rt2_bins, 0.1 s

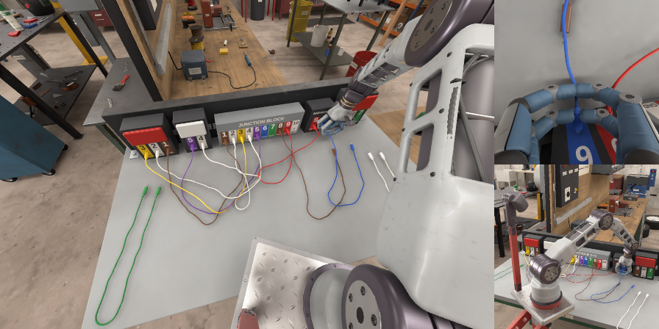R 902 10 33, -7 17 -98, -44 88 18, 0, tips 19 -6 130, 18 5 130, -18 11 129, -18 -10 129. Base. Head 16 55. Camera 242 210 594, 55 16 -82, 28 -96 0

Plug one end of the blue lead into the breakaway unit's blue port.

0 130 129 128 128 128 128 255 128 128 128 128 127 128 128 128 128 128 128 128 128 128 128 128 128
